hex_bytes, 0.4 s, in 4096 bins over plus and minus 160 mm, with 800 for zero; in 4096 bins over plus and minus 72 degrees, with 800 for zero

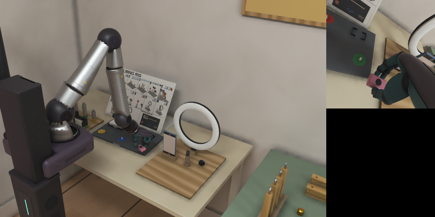R -89 965 1398, -1 100 1, 75 0 66, 24, tips 15 25 124, 24 64 126, 7 66 125, -10 43 56, -22 42 51. Base. Camera 1781, 1 47 88, 100 -2 0

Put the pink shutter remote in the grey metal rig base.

A46B9D80B80280074DE6B800800800800800800800800800800800800800800800800800800
